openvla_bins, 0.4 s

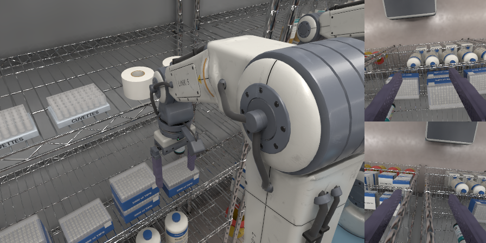R 311 -27 754, -1 79 61, -81 35 -46, 80. L -16 124 617, -1 79 61, -81 35 -46, 80. Camera 711, 1 -79 -61

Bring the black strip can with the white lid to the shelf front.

128 151 146 128 128 128 255 128 151 146 128 128 128 255
